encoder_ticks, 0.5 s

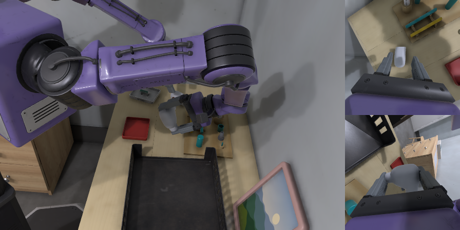R joints 127 55 7 98 19 -85 -15, 363 -286 887, -38 76 -52, -8 53 84, 82. L joints 101 -18 38 53 -10 -38 128, 562 -178 854, 12 -47 -88, -98 10 -18, 52. Torso joints 755. Base. Camera -225 -663 1517, 64 40 -66, 58 -81 7
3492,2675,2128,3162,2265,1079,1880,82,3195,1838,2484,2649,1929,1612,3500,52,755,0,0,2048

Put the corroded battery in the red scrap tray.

3494,2676,2127,3162,2265,1078,1881,72,3352,1896,2589,2917,1777,1715,3215,29,755,0,0,2048
